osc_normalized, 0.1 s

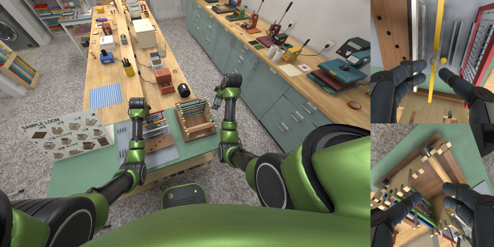R 593 -294 265, -7 22 -97, -92 37 14, 30, tips 0 -24 146, 12 23 147, -12 23 147. L 615 151 161, -10 -11 -99, 98 17 -12, 17, tips 0 18 145, 12 -16 146, -12 -16 147. Base. Camera 102 -11 899, 51 -9 -85, -17 -99 0

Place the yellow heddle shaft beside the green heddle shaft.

[0.000, 0.000, 0.000, 0.000, 0.000, 0.000, 0.53, 0.000, 0.000, 0.000, 0.000, 0.000, 0.000, 0.000, 0.000, 0.000, -0.004, -0.001, -0.002, 0.000, 0.000, 0.000, 0.73, 0.000, 0.000, 0.000, 0.000, 0.000, 0.000, 0.000, 0.000, 0.000, 0.000, 0.000, 0.000]
